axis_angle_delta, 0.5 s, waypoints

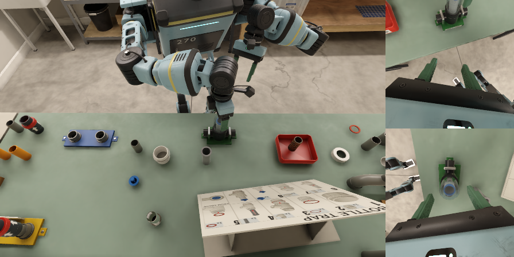R 586 -32 135, 1 0 -100, 100 -2 1, 81. L 429 102 159, 31 -32 -90, -71 -70 0, 60. Base. Camera 980 -194 738, -53 8 -85, 23 97 -5

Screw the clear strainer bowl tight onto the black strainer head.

right position: -2.5 -7.0 4.1; rotation: 0.28 -0.84 0.47 17.8; gripper: 8.4
left position: 0.0 0.0 0.0
base: 0.0 0.0 0.0
